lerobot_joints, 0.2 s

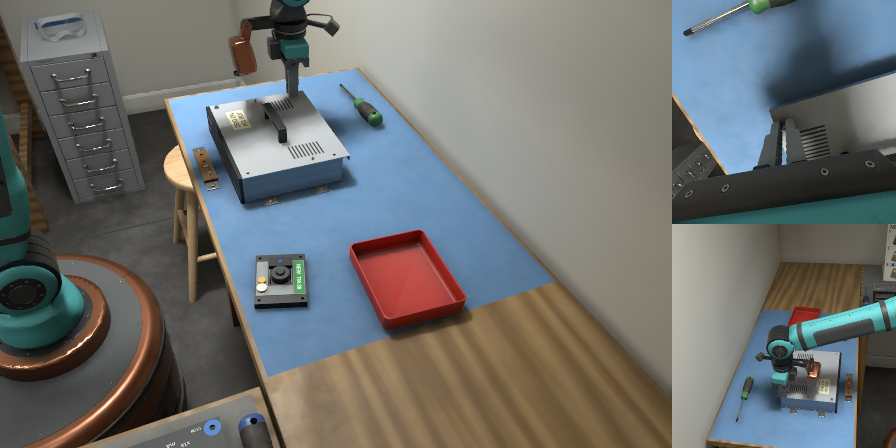R joints 2 3 104 0 73 -168, 679 -22 71, 1 0 -100, -23 -97 0, 7. Camera 195 -957 633, 40 62 -67, 85 -52 3
{"j1.pos": 2.0, "j2.pos": 3.0, "j3.pos": 103.7, "j4.pos": 0.0, "j5.pos": 72.8, "j6.pos": -168.4, "grip.pos": 7}

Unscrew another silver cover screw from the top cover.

{"j1.pos": 1.9, "j2.pos": 3.0, "j3.pos": 103.7, "j4.pos": -0.1, "j5.pos": 73.0, "j6.pos": -144.9, "grip.pos": 20}
